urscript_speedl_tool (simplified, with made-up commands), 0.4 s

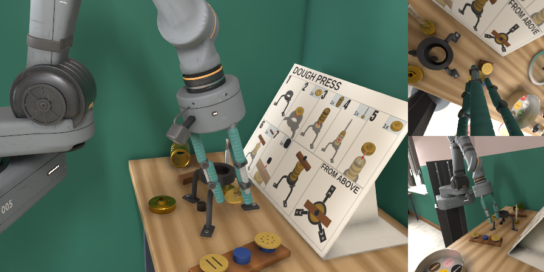R 60 330 633, 28 96 8, 96 -28 6, 45. Base. Camera 438, 0 34 94, 100 -1 0

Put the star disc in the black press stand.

speedl(in_tool([0.190, -0.020, -0.049, 0.50, -0.09, 0.00]), a=5)
rq_move(176)
set_base([0.000, 0.000, 0.000])
